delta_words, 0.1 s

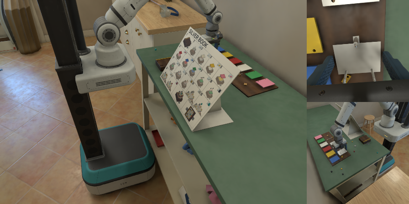R 336 630 1215, 0 100 -1, -92 0 -39, 87. Base. Camera 1506, 0 64 77, 100 1 0

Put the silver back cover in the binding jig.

R right 0 close 16
